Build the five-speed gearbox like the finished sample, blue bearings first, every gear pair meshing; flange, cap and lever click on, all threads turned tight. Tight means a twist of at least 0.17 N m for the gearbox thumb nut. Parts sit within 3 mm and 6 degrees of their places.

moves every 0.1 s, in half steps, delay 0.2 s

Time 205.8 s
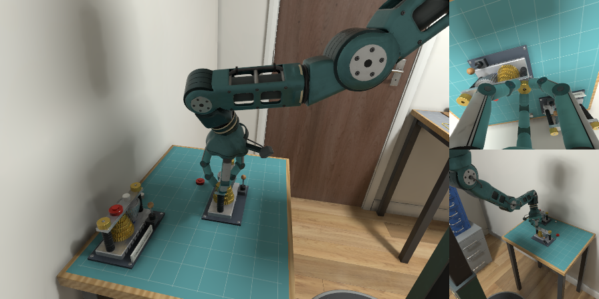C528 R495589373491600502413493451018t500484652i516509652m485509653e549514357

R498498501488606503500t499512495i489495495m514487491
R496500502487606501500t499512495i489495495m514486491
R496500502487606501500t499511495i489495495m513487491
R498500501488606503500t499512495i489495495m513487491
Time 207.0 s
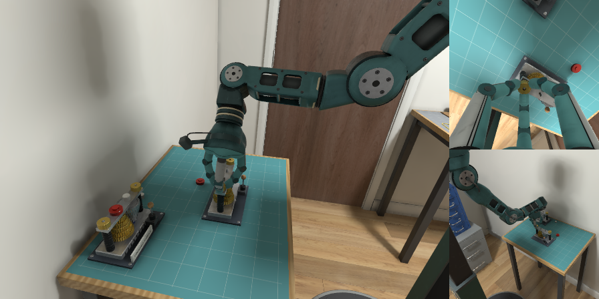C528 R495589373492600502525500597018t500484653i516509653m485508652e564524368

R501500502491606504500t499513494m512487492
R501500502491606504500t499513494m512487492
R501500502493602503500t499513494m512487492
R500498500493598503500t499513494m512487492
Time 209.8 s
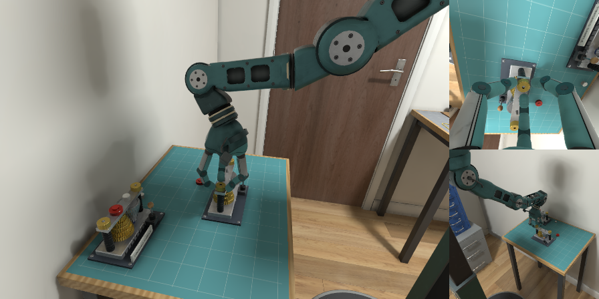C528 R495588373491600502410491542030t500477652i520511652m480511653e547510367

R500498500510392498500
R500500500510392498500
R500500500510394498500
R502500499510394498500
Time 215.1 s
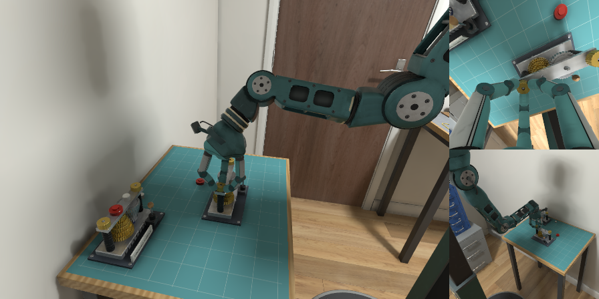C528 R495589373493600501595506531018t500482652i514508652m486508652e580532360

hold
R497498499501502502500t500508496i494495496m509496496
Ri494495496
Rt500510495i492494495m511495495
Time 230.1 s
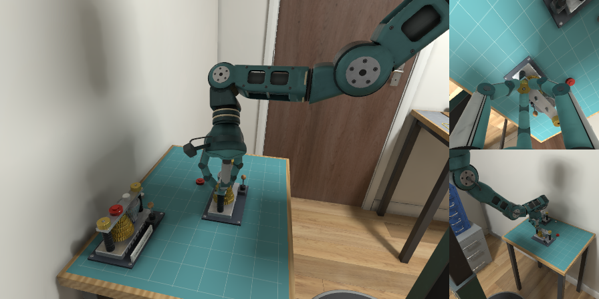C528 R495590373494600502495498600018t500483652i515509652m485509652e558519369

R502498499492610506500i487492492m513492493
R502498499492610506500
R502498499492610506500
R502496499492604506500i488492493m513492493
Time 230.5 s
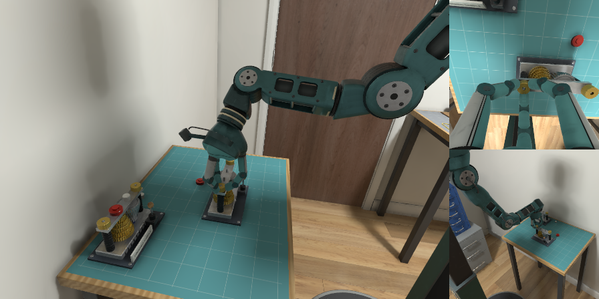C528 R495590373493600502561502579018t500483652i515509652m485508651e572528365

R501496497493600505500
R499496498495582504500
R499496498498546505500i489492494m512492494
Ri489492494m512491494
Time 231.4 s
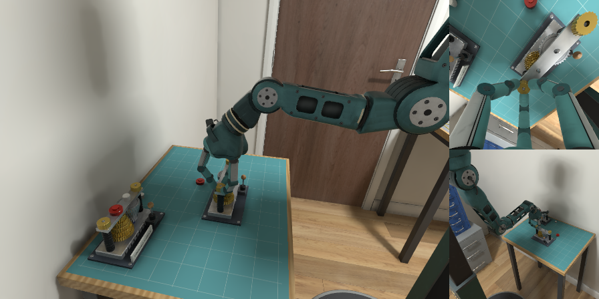C528 R495590373492600501600508494018t500483653i515508651m485509652e582533358

R500492500506442498500t500499499i501501499m499501499
R502496499507414497500t500498499i501501499m498501499
R500500500508400499500t500497500i502501500m497501500
R499500503508394499500t500496500
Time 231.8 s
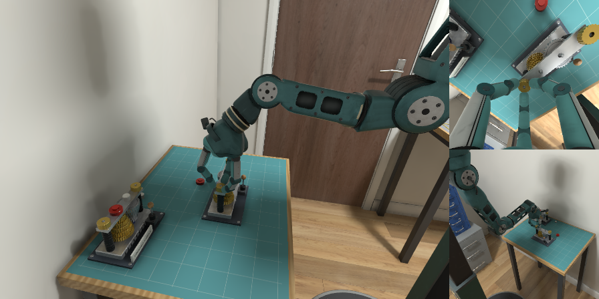C528 R495588373492600502598507516021t500481653i516509652m484509652e581532359

R499500503508392499500i502501501m498501501
R498500501508390499500
R498500501508390499500
R498500501507392497500i501501500m499501500
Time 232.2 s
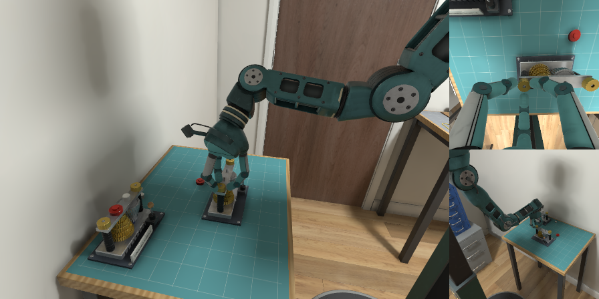C528 R495588373492600502560503580027t500477652i518510652m482510652e573529364

R500500500507392497500
R500498500507392497500
R500498500510392498500
R499498498510394498500
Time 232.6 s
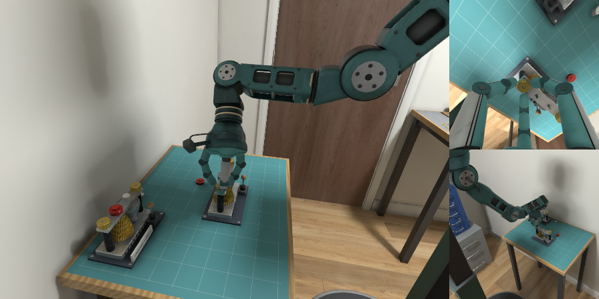C528 R495589373492600502484497599029t500477652i519511652m481511652e559520369

R499500498508392499500
R499498498508392499500
R499498498510394498500
R499500498510394498500
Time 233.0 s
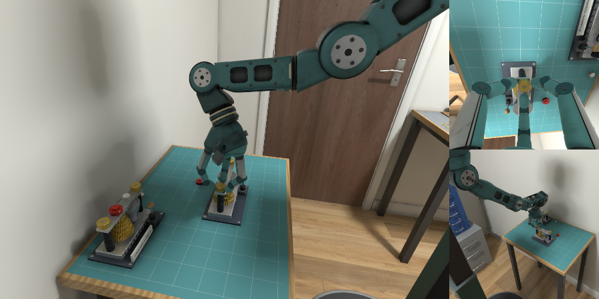C528 R495588373491600502418492557029t500477652i519511652m480511652e547510367

R500500500510392498500
R500500500510392498500
R502500499510392498500
R502500499510394498500
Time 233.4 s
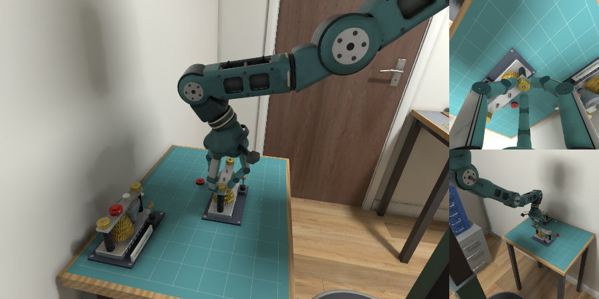C528 R495588373491600501402492482029t500477652i519511652m480511652e545509361

R502500499510394498500
R500500500510392498500
R502500499510392498500
R502500499510392498500
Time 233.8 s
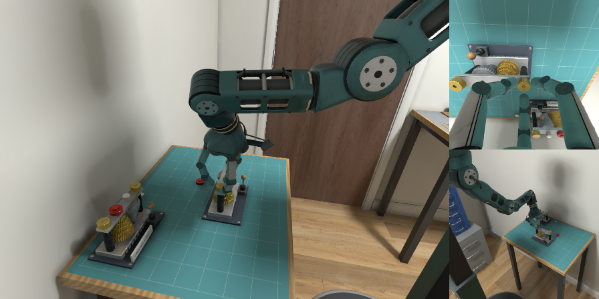C528 R495588373492600501444496417029t500477652i519511652m480511652e555519355

R502502499508394499500
R503502501508392499500
R503500501508392499500
R501500502509394501500
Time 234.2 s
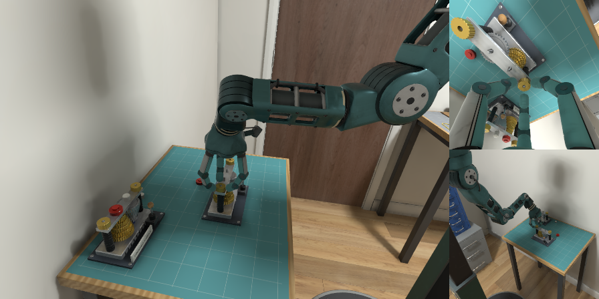C528 R495588372492600501521503402029t500477652i519511652m480511652e569528354

R500500500509400501500
R501500502508408499500
R499498503504438500500
R499500503503474501500
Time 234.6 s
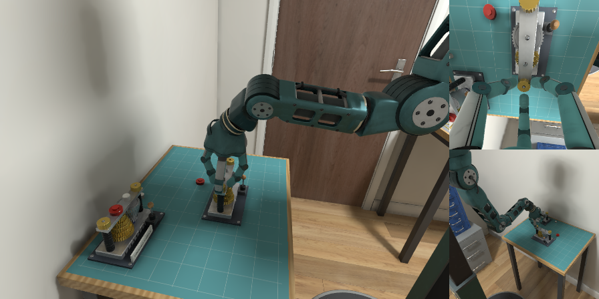C528 R495588372492600501583507445029t500477652i519511652m480511652e580532356

hold
hold
R501504497498506501500t500501500i499499500m501499500
R502508499498516501500t500505500i496498500m504498500
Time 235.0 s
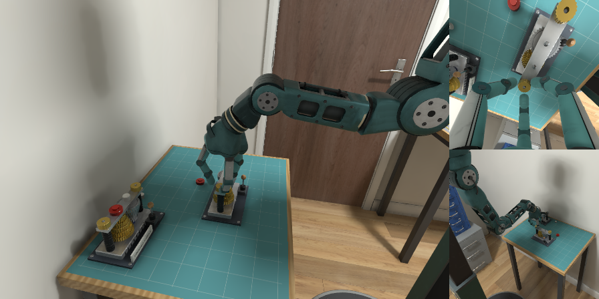C528 R495588373492600502595508471029t500477652i519511652m480511652e582533357

R500506500496546500500
R500502500494576500500t500505500i496498500m504498500
R500500500492594501500t500501500i499500500m501500500
R499502498492600501500t500504497i495497497m505497497
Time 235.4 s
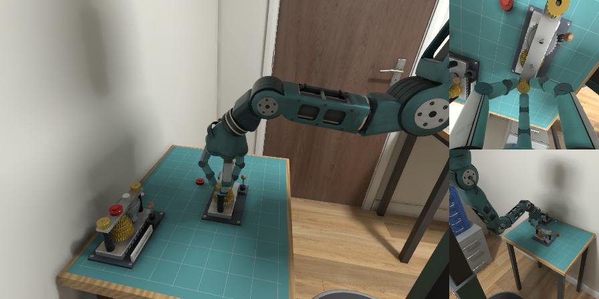C528 R495589373492600501589508456023t500480653i517510652m483510652e581532356

R497500499492602501500t500509495i490494494m511494494
R498500501492602501500t500512494i487492492m514492492
R498498501492602501500i488493494
R500498500492604501500
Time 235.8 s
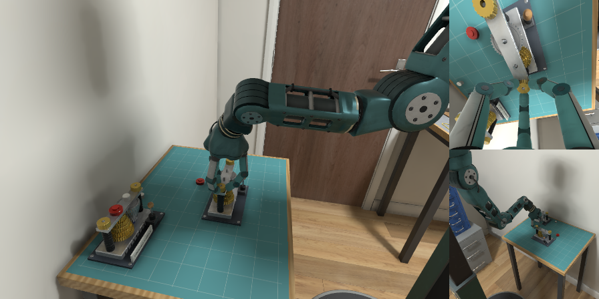C528 R495590372492600501538504408019t500481652i515508651m485509652e573529354

R500498500492604501500
R498498501491602499500
R500498500491602499500m513492493
R501498502490602502500
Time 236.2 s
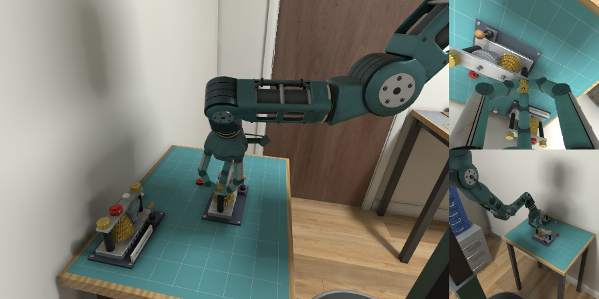C528 R495590372491600501464498407018t500482651i514508651m485509651e559522354

R501498502490602502500
R501498502492602501500t500507497i492495496m509494495
R501498502492602501500t500508497i491495495m510494495
R503498501490604502500t500507497i492495495m509494495
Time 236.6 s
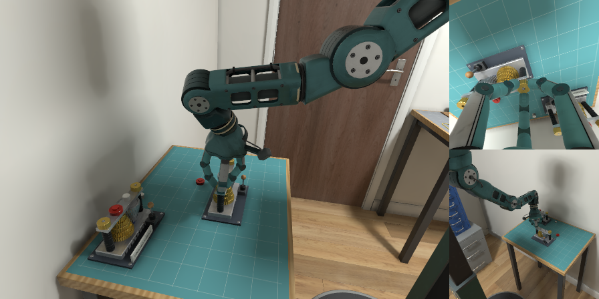C528 R495590372491600501410493457018t500482651i514508651m485509652e547512358

R503500501490602502500t500508497i490494494m511493494
R503500501490600502500t500509496i488493493m512492493
R502500499494568500500t500510496m513492493
R502498499496530502500m513492493
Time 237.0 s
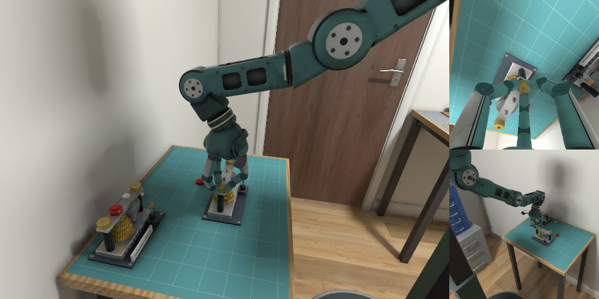C528 R495590373492600502405492531018t500482651i515508652m485509652e544507365

Rm513492493
R502500499
Rt500511495i486491492m514491492
R502500499500516500500t500520490i476486483m524485483
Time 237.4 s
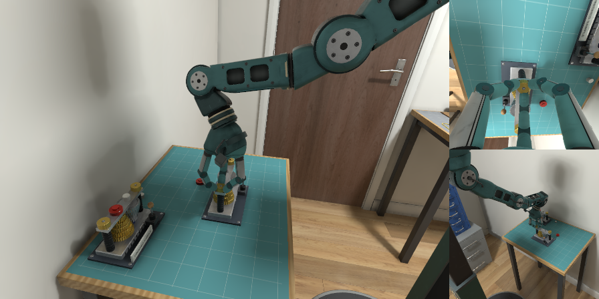C528 R495590373492600501420493559018t500482652i515508652m485509651e546509368

R502502499498540501500t500526484i469482474m532481474
R502502499496554502500t500526484i469482474
R504502498494558502500i470482475
R504502498494558502500
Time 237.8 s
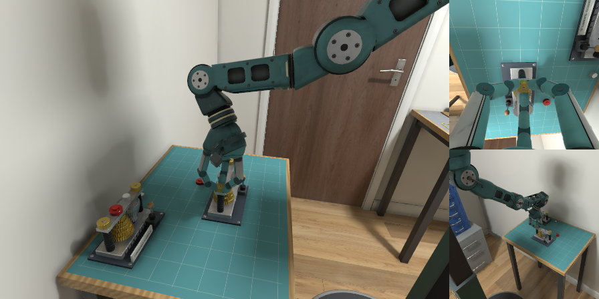C528 R495590373493600501429494570017t500483652i514508651m486508651e547510369

R503502497496558502500i470482476
R503502497496558502500
R503502497497558503500
R501502497496558502500
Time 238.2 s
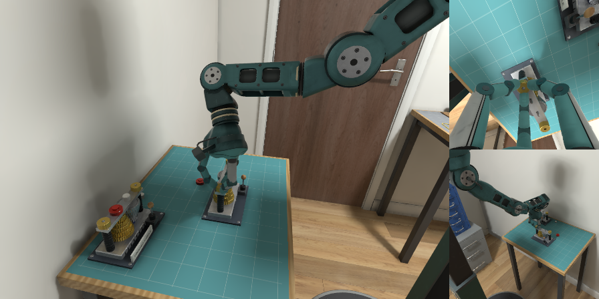C528 R495590373493600501464497593016t500483651i513508650m486508651e554516370

R501502497496558502500m530481476
R501502497496558502500
R501502497497558503500
R501502497495558504500
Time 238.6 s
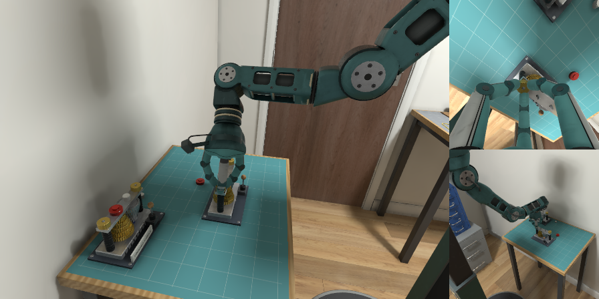C528 R495590373493600501506499600016t500483651i513508650m486508651e562522369

R501502497494558502500t500527484i471482477m530481476
R500502496496560502500i471482477m530481476
R500500496496558502500i471482477m530481476
R498500496499540503500t500527483i471482476m530481476
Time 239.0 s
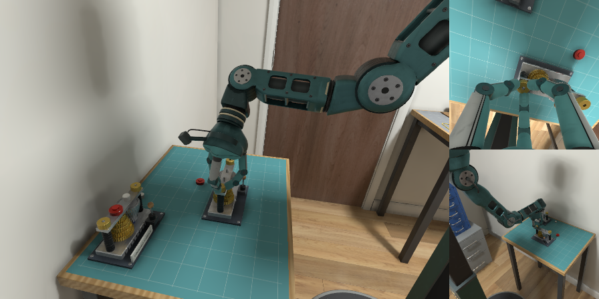C528 R495590373492600500546503589016t500482652i513508650m486508651e569527366

R499502498501518502500i470482476m530481476
Rt500526484i470481476m530481476
R500508500t500519488m529483477
hold
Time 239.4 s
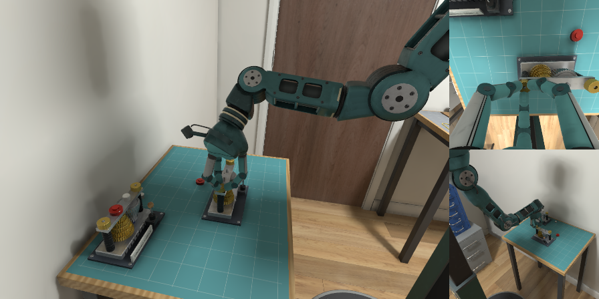C528 R495589372492600501569505573010t500489648i513507650m488507650e574529364

Rt500514492i476486483m524486483
Rt500500499i492495495m508495495
Rt500488503i506504501m494504501
Rt500485504i510506503m490506503
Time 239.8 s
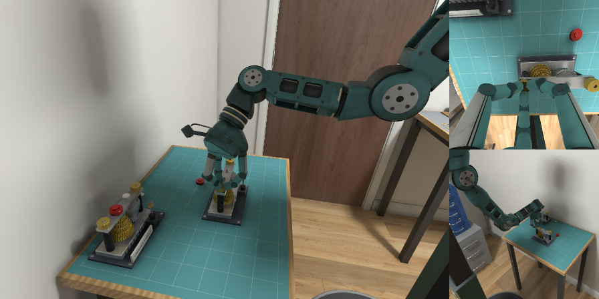C528 R495589372492600501569505572010t500489649i513507650m488507650e574529364

Rt500483505i511507503m489507503
Rt500491502i511506503
Rt500498501i504502501m498501501
R501498502501500502500t500502500i499500500
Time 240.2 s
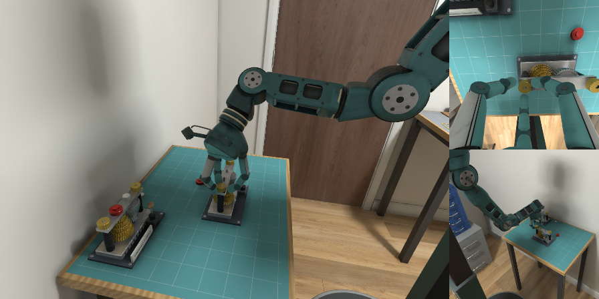C528 R495590372493600501569505572031t500476652i520512652m480512652e574529364

R501494502501496502500m501499500
R500490500503488501500
R498492501504454500500
R498498501507416497500
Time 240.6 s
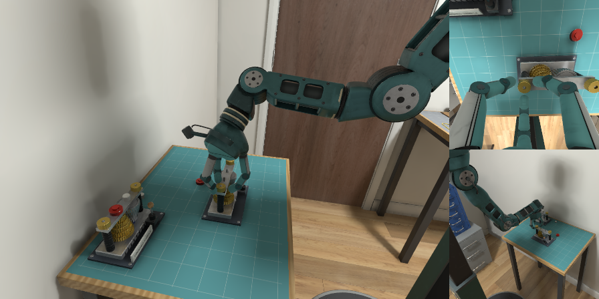C528 R495589372492600501567505574036t500474653i523513653m478513653e574529364

R498498501508396499500
R498498501508392499500
R500500500508392499500
R499498498509392496500
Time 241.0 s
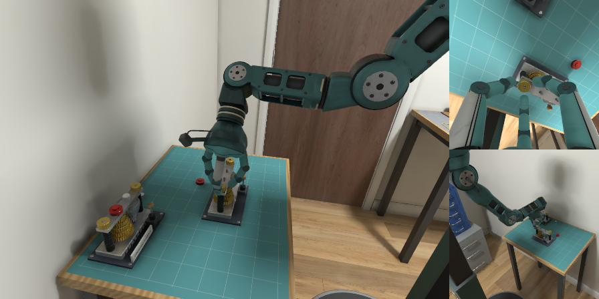C528 R495588373491600502513500599035t500474653i522513652m478513653e566525367

R499498498510392498500
R498498501510390498500
R500500500509390496500
R499500498507392497500
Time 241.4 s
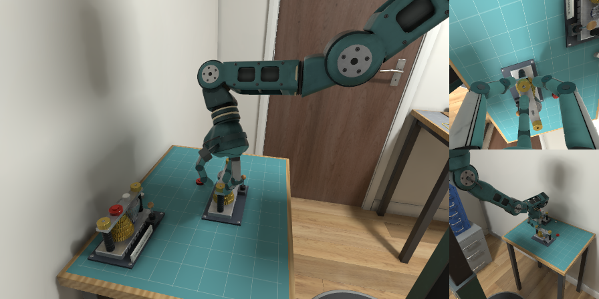C528 R495588373491600502438493578035t500474653i522513652m478513653e552515369

R499500498508394499500
R499498498510392498500
R501498497510390498500
R500500500510392498500
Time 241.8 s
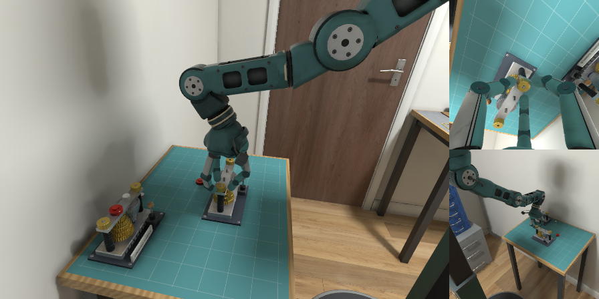C528 R495588373491600501401491510035t500474653i522513652m478513653e544508364

R502502499510392498500
R500500500508394499500
R503500501506428500500
R503500501504470500500
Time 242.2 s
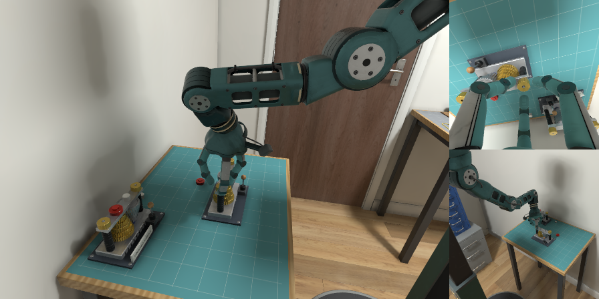C528 R495588372492600501424495435035t500474653i522513652m478513653e549514357

hold
hold
hold
hold
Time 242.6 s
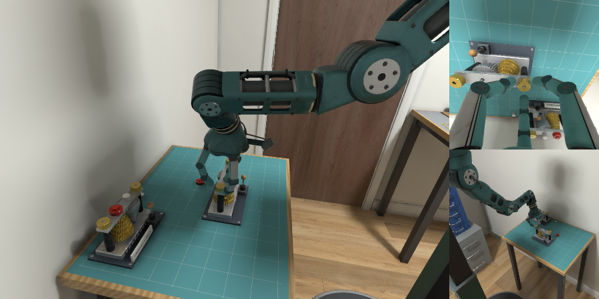C528 R495588373492600502441496419035t500475653i522513652m478513653e554518355

R500488500
R500478500
R502484499
hold
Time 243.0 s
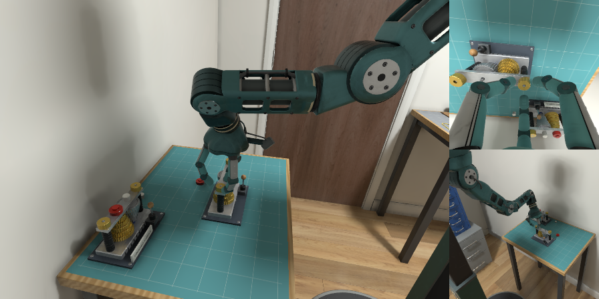C528 R495587373492600502441496419035t500475653i522513652m478513653e554518355

hold
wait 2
R498498501
R496498502
hold
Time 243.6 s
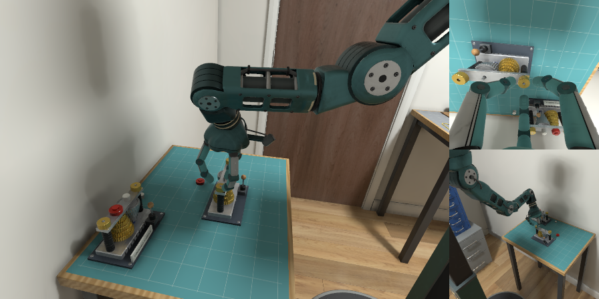C528 R495586372492600502441496419035t500475653i522513652m478513653e555519355

hold
hold
R504500498 B501500500
R510500498 B504500500
R516500496 B508500500
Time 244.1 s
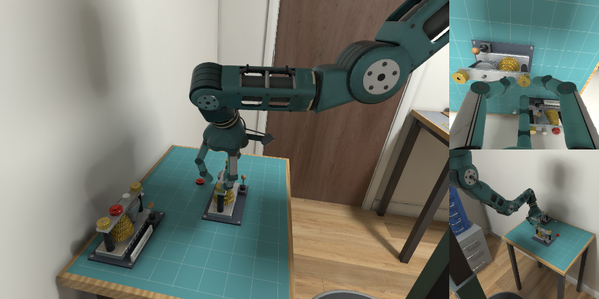C528 R495585373492600502441496419035t500475653i522513652m478513653e554518355

R516500496 B510500500
R516502498 B510500500
R514502498 B508500500
R510500498 B505500500
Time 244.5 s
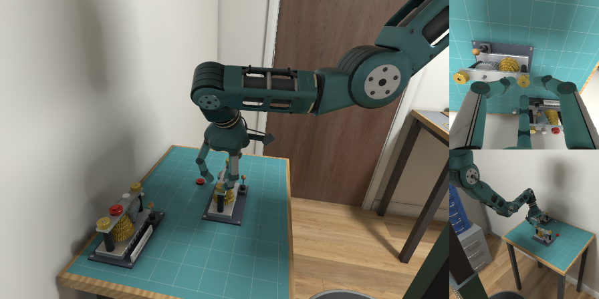C528 R495585372491600502441496419035t500475653i522513652m478513653e555521355

hold
hold
hold
hold
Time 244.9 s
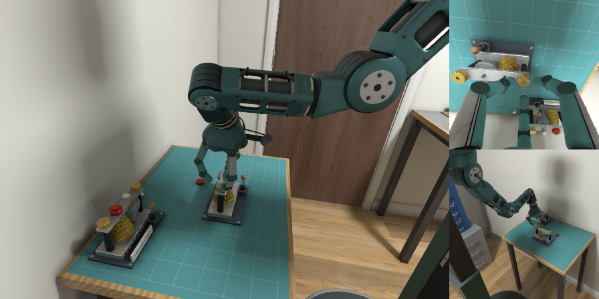C528 R494585373492600501441496419035t500475653i522513652m478513653e555522355

hold
R501486508502490499500t500503500i498499500m502499500
R505474517502480499500t500508497i491495496m509495496
R508482531502474499500t500502500i498499500m502499500
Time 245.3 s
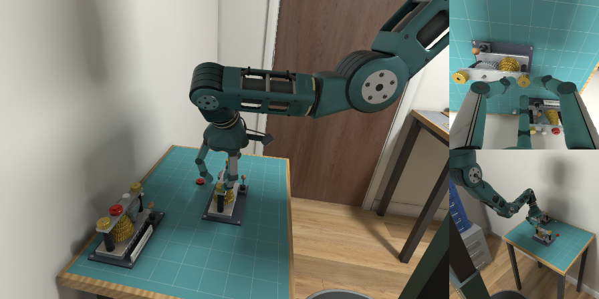C528 R495585372492600502441496419035t500475653i522513652m478513653e555522355

R510496546504468498500
R511504552504466498500
R511506552504466498500t500499500
R508506551504466498500
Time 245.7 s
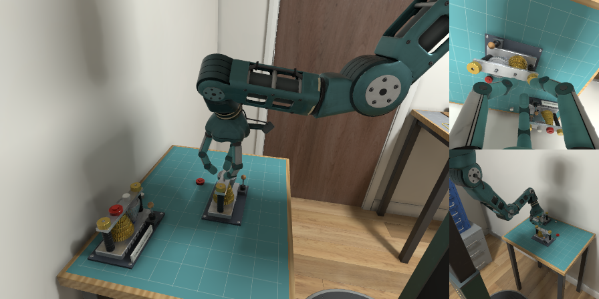C528 R496582379492600502457498410027t500478652i519511652m481511652e559525357

R510506550504466498500
R510504550504468498500
R512504549504468498500
R510506550504466498500
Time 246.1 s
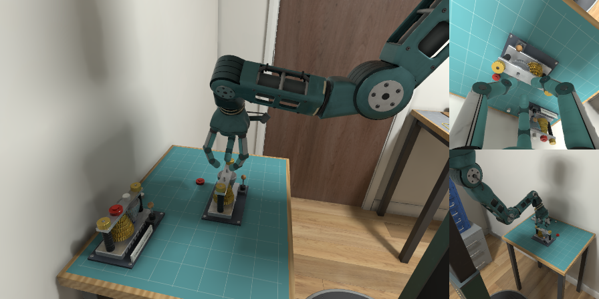C528 R498583390493600502481501402029t500477652i520511652m480511653e564527360

R509510548502468499500
R507520534503474501500
R504526520503480501500
R503520507502488499500
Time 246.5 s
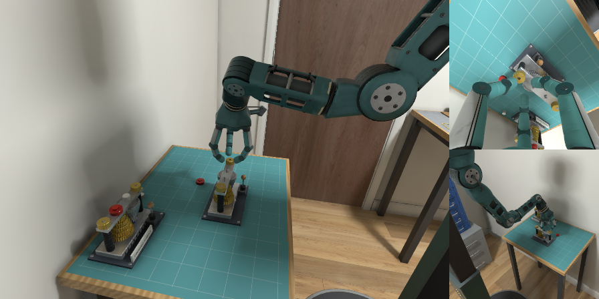C528 R500585400494600502505502400029t500477652i520511652m480511653e568529364

hold
hold
hold
R500504500500506500500t500505500i496498500m505497500
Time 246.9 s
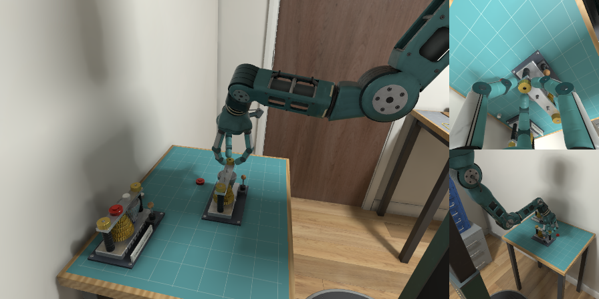C528 R501588403494600503515504401029t500477652i520511652m480511653e570530364

R500506500498518501500
R499504498496552502500t500505500i496498500
R499502498494586502500t500504500i496497500m504498500
R498500501493602503500t500504498i495497497m506497497
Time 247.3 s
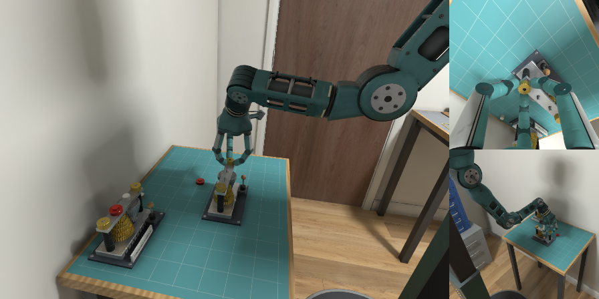C528 R501589403494600503509503400023t500481652i518510652m483510653e569529364

R500500500493606503500t500508495i490494494m512493493
R500500500493608503500t500512494i486492492m515491491
R500498500494608502500
R500498500492606501500t500511495
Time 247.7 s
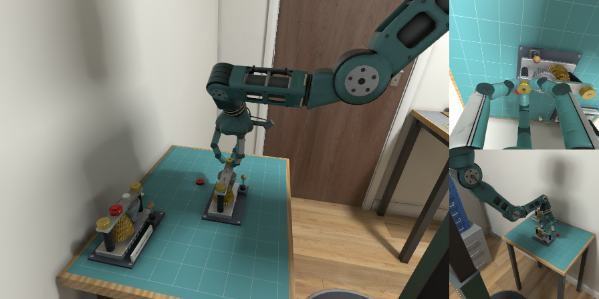C528 R501589403493600503436497424019t500482652i515509652m485509652e558523368

R500498500493606503500
R500498500493606503500i488493493
R500498500493606503500
R500498500493606503500
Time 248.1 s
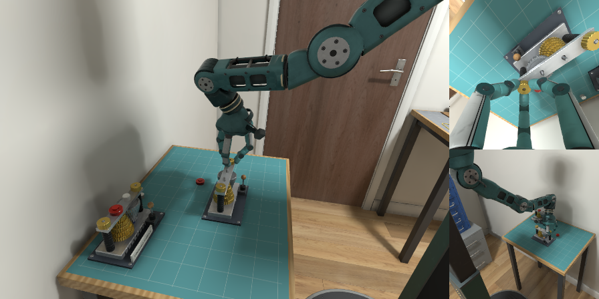C528 R501590403493600503401493492018t500483652i515509652m485508652e547513375

R500498500493608503500
R499498498491608504500
R497498499492606506500
R498498501493606505500
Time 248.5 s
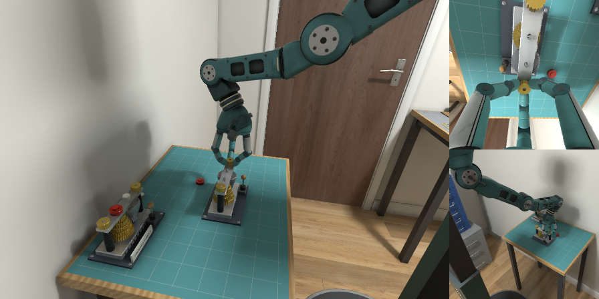C528 R501589403494600503425493565018t500483652i515509652m485508652e545508383

R498498501493606505500
R497498499493606505500
R497498499493606505500
R498498501493606505500
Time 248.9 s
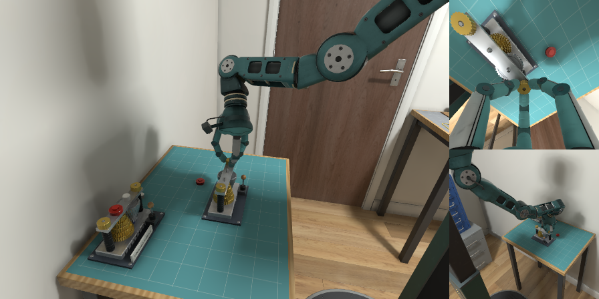C528 R501590403494600503483496598018t500483652i515509652m486508652e556516384

R498498501493606505500
R498498501493606505500
R498498501493608505500i488492493m513491493
R498498501495608504500i488492493m513491493
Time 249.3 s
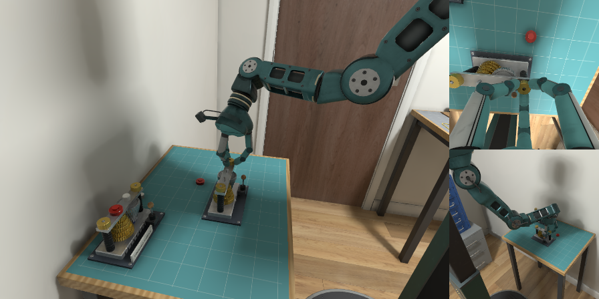C528 R501590403495600503566502576018t500483652i515509652m486508652e568526378

R498498501495606504500i488492493m513491493
R498498501495602504500i488492493m512491493
R498498501495596504500i488492493m512491493
R498496501498566505500i488492493m512491493
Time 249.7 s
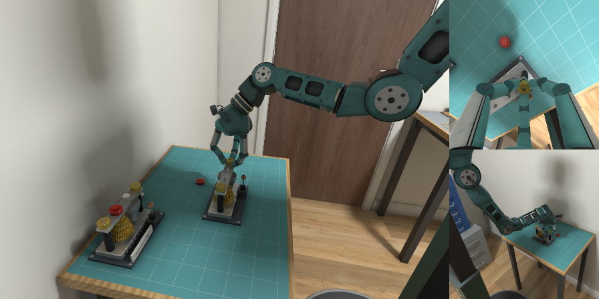C528 R501590403495600502600505507018t500483652i515509652m486508652e578532369

R498496501500528504500i488492493m512491493
Ri488491493m512491493
Ri488491493m512491493
Rt500509496i490493494m511492494
